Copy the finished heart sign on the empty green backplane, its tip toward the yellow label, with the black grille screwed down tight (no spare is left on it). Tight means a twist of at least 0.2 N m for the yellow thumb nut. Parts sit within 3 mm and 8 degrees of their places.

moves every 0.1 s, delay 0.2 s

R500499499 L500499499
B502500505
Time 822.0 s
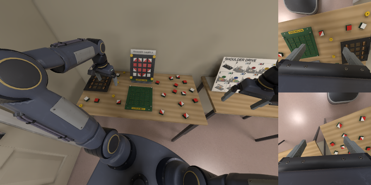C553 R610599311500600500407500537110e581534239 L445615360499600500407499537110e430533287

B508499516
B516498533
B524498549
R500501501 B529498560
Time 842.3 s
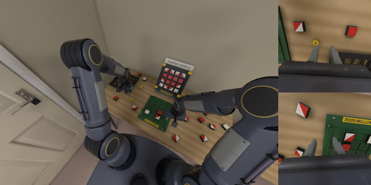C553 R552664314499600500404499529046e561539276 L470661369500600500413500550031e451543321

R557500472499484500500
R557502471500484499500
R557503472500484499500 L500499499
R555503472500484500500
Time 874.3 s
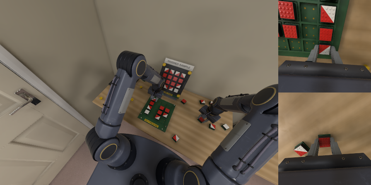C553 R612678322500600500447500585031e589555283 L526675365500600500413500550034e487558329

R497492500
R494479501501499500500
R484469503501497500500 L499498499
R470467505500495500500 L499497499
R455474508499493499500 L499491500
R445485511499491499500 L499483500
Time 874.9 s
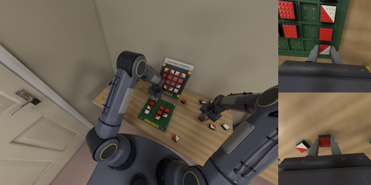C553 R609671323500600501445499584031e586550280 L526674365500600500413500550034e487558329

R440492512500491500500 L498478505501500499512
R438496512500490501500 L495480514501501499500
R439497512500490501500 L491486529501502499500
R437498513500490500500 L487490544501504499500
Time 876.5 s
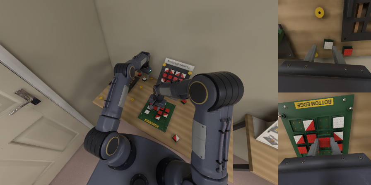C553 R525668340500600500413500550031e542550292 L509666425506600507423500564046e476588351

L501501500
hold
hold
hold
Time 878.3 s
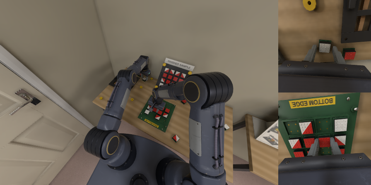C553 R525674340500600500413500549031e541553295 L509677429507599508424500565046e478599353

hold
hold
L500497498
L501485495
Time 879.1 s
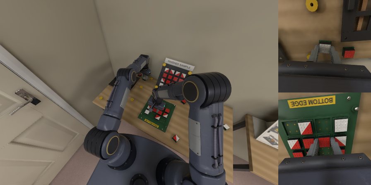C553 R525675340500600500413500549034e541553295 L509672427507599508424500565031e477593352

R503480499500500500512 L513489452500498500500
R512479500 L513495449499498501500
R524483503 L513496449499497501500
R542489505 L514497450
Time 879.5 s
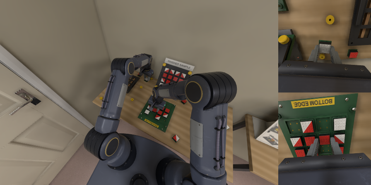C553 R525670340500600500413500549034e542551293 L513664413507599509422500563031e475573345

R555493507 L514497451500498500500
R564495508 L514498450500498500500
R563495508 L513498451499497500500
R564496507 L513498450499497500500
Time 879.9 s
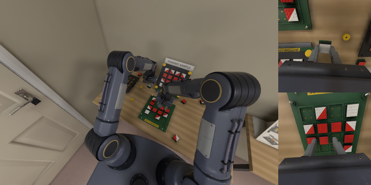C553 R541665342500600500413500549046e552548290 L519663392506599509420500560031e477560335

R563497507 L513498450
R563498508 L513499450500498500500
R562498508 L513500451500498500500
R563499509 L513501450500497500500
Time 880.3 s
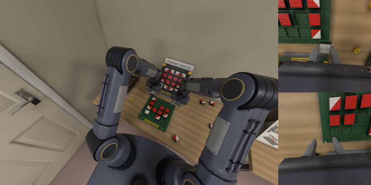C553 R567664346500600500413500549046e567550290 L524663372506599508418500557031e480551326

R562500508500501500500 L513501451
R563500508 L513502450500498500500
R563501508 L513502450499497500500
R562502508 L513502451499497500500
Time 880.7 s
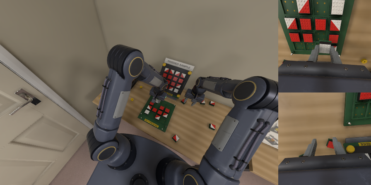C553 R593663350499600500413499549046e579555290 L530663352506599509416500554031e485546316

R562502508 L512503452500498500500
R562502509 L511504455500498500500
R560503508 L509504462
R556504508 L507505472499499500500
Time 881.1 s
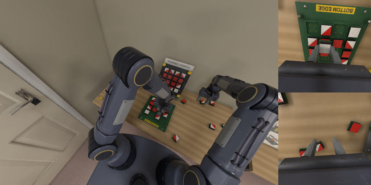C553 R619664353499600500413499550046e591565292 L535664332505599509414500551031e491543305

R549505507 L504508482
R533511505 L501512492
R520516503 L499515497
R507512501 L498510500
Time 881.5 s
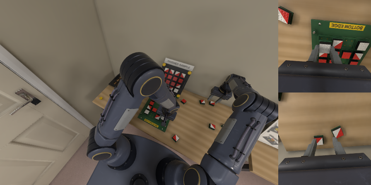C553 R642666357499600500413499550046e600582296 L538667320505600509413500550031e496543298

hold
R499498500
hold
hold
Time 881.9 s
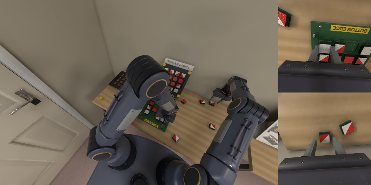C553 R648671357499600500413499550046e603590297 L538671320505600508413500550031e499545299

hold
L499500499
hold
R497498500
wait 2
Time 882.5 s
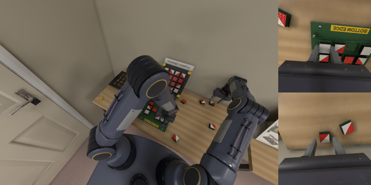C553 R648671357500600500413499550046e603590297 L538671319505600508413500550031e499545299

hold
L500499502
R499500499 L500500503501499500500
R499509499 L500501502
R500517499 L499503500
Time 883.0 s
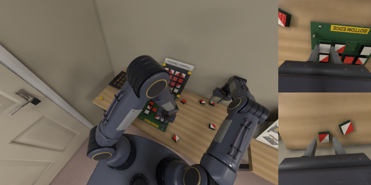C553 R648671358500600500413500550046e603590297 L539671320505600508413500550031e499545299

R500517499 L499506500
R500510500500500499482 L499507500500500500515
R498504499 L499504500500500500503
R498501499500500500500 L499501499
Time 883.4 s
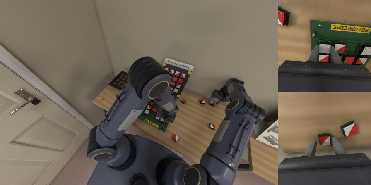C553 R648676358500600500413499550046e603593298 L539673320505599509413500549031e501546299

L499500499
hold
hold
R498496499
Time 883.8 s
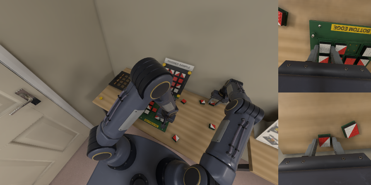C553 R648678358500600500413500550037e603594298 L539674320505599509413499549034e502547299

R495485499
R489473499
R475467499 L498497499
R460469498 L499495499
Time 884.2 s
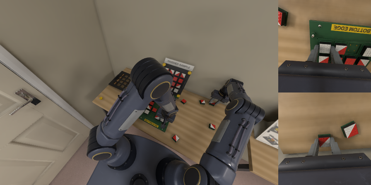C553 R648676357500600500413500550031e603592297 L539674320505599509413499549034e502547299

R447479497 L499487500
R439488497 L498480501500500500497
R436494497 L489479506
R436495497 L479483513499500500500
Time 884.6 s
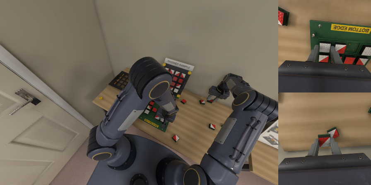C553 R633665357500600500413500550031e596574295 L539672320505599509413499549034e500546299

R437497497 L465486524498500500500
R435498497 L454488532498500501500
R434498497 L447490536498500501500
R436499497 L448492535498500501500
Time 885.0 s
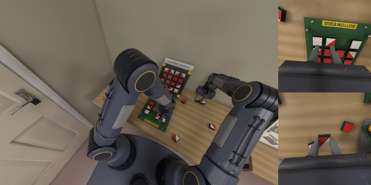C553 R607663356500600500413500550031e585562294 L531665326505600508413500549031e490541302

R436500497 L448493535
R437502497 L448494535499500502500
R437503497 L448496536499500502500
R436504497 L447497537498500502500
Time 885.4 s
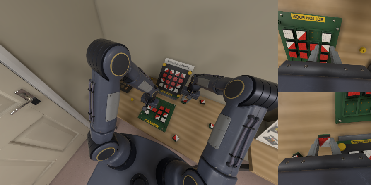C553 R581663355500600500413500550031e573556294 L510661341504600505413501549031e473538310

R443503498 L449499535498500501500
R450504498 L449500535499500501500
R464506497 L453501532499500501500
R479509498 L460501528499500501500
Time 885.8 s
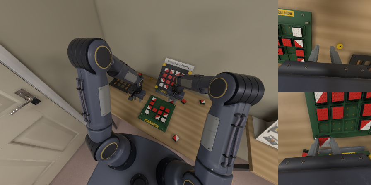C553 R556665354500600500413500550031e560554296 L489660356502600502413500549031e459540316

R491513498 L472501520
R497515499 L483500511500500501500
R500511499 L493499504
hold
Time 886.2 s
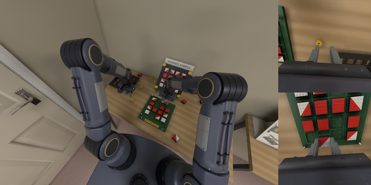C553 R545669354500600500413500550031e554555298 L472661368501600500413501549031e452543320

hold
hold
hold
R501499498
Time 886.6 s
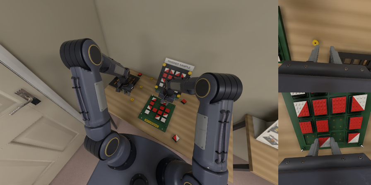C553 R545672354500600500413500550031e554557299 L470661369500600500413500549031e451543321

R502499498
R502500498
hold
hold
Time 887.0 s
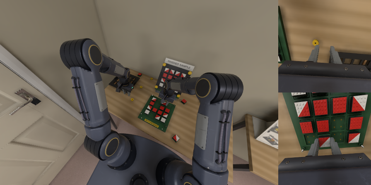C553 R545672354500600500413500550031e554557299 L470661369500600500413500549031e451543321

R501499499
hold
R501501499
R500503499
R500506499
R500507499501500500503
R500505499
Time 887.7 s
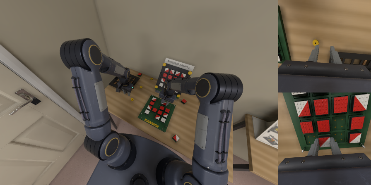C553 R546672354500600500413500550031e554557300 L470661369500600500413500549031e451543321

hold
hold
hold
R501498499
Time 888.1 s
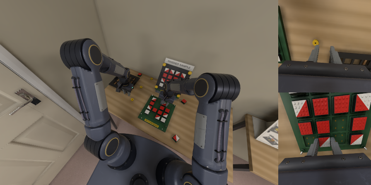C553 R546675354500600500413500550034e554558300 L470661369500600500413500549031e451543321

R501496499
R500488499
R501480499500499500512
R510478500500498500500
R523482500500497500500
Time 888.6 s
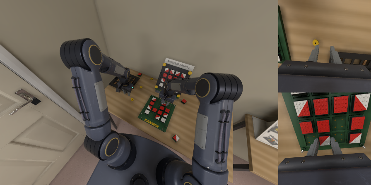C553 R546671354500600500413500550034e554557300 L470661369500600500413500549031e451543321

R540488502500495500500
R555491503500493500500
R563494504500492500500
R565495504500492500500
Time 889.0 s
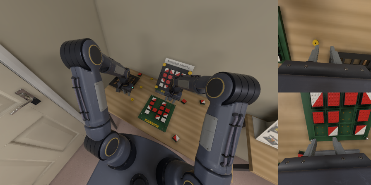C553 R557665355500600500411500545046e560554296 L470661369500600500413500549031e451543321

R562497504500492500500
R562498504500492499500
R563500504500492499500
R562501504500492500500
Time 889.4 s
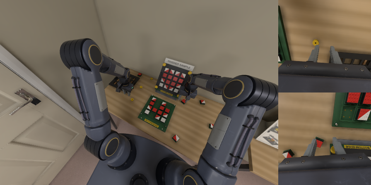C553 R583663357499600500406499534046e574557294 L470661369500600500413500549031e451543321

R564502504500492500500
R563504504500492500500
R558505504500492500500
R549506503500494499500
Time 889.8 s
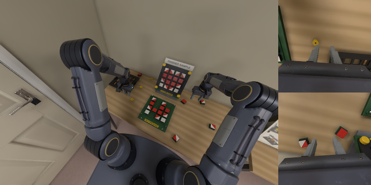C553 R609664359500600500403500523046e587564294 L470661369500600500413500549031e451543321

R535511502500496499500
R522517501501497500500
R510514500501498500500
hold
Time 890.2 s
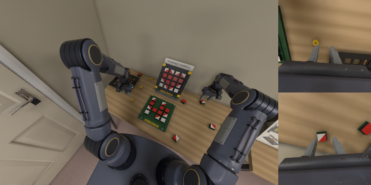C553 R627668360500600500401500515046e596575296 L470661369500600500413500549031e451543321

hold
hold
hold
hold
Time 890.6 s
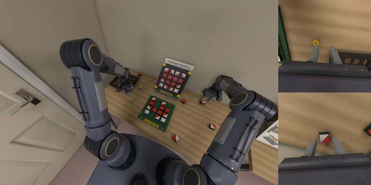C553 R629671360500600500401500513046e598579296 L470661369500600500413500549031e451543321

R499499500
hold
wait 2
R499509500
R500518500
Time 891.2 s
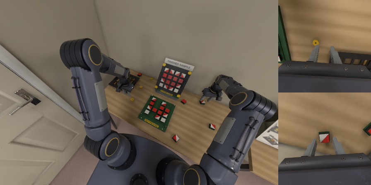C553 R629671361500600500401500514046e598579296 L470661369500600500413500549031e451543321

R500518499
R500511499500500500482
R500504499
hold
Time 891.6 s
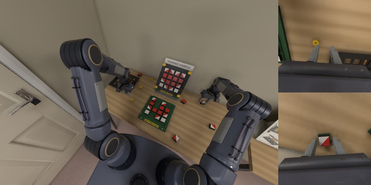C553 R629677361500600500401500514046e598582298 L470661369500600500413500549031e451543321

hold
hold
hold
R499497499
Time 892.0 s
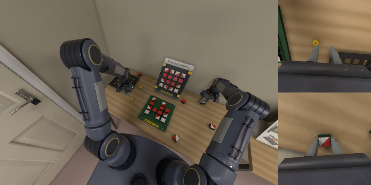C553 R629678361500600500401500514032e598583298 L470661369500600500413500549031e451543321

R496486498500498500500
R490473497500495500500
R477466496500490500500
R462469493500483500500
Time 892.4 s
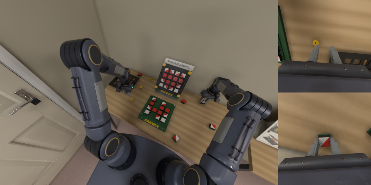C553 R628674360500600500401500512031e598581298 L470661369500600500413500549031e450543320

R449478491500477500500
R442488489500474500500
R439495489500472500500
R438497489500471500500
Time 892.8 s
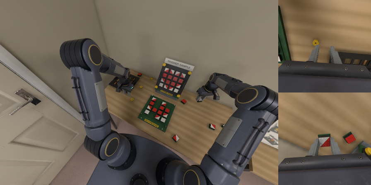C553 R612664358500600500401500486031e593567293 L470661369500600500413500549031e451543321

R438498489499472500500
R437500488499472500500
R437502489500472500500
R440504489500472501500
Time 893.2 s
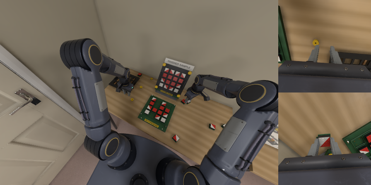C553 R587663354500600500415500448031e585559290 L470661369500600500413500549031e451543321

R445504490500475501500
R452505491500479500500
R466507493500485500500
R478510495500490500500
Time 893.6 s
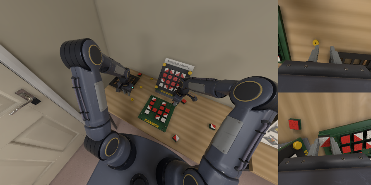C553 R563665350500600500440500420031e578555291 L470661369500600500413500549031e451543321

R491514497500495501500
R497516499
R500511499
hold
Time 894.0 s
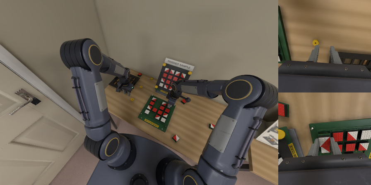C553 R555670348500600500451500413031e574556294 L470661369500600500413500549031e451543321

hold
R501499499
hold
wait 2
R501500499
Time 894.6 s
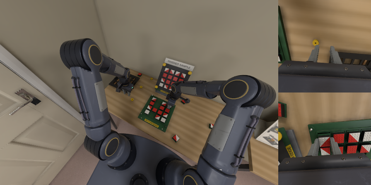C553 R555672348500600500451500413031e574558295 L470661369500600500413500549031e451543321

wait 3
R500501499
R500503499
R500506499
R500507499500500499515
R500504499500500499503
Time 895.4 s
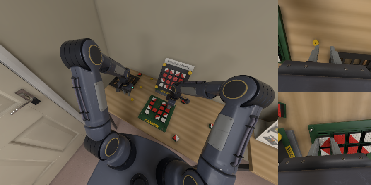C553 R555673348500600500451500413031e574558296 L470661369500600500413500549031e451543321

R500501499500500500500
hold
R500499499
R498499496
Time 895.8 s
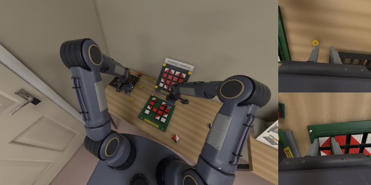C553 R555674349500600501450501413042e574560297 L470661369500600500413500549031e451543321

R498496496
R499487498
R502480499500501500512
R510478501501504501500
